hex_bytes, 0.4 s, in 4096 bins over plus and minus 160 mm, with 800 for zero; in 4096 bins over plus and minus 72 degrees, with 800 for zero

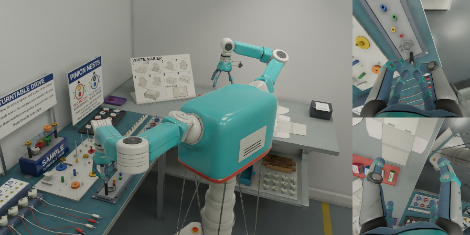R 292 681 1755, -2 100 0, -71 -1 -70, 126, tips 0 -73 123, 72 0 123, 0 72 123, -72 0 123. L -245 827 1060, 1 100 -1, 100 -1 0, 16, tips 0 14 123, 15 0 123, 0 -15 123, -15 0 123. Base. Camera 925, 2 46 89, 100 -5 0

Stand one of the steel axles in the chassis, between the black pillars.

800800800800800800000800800800800800800800800800800800800B275BC719802801861FFF80077C7B474A8007968008C97898C6800796800800800
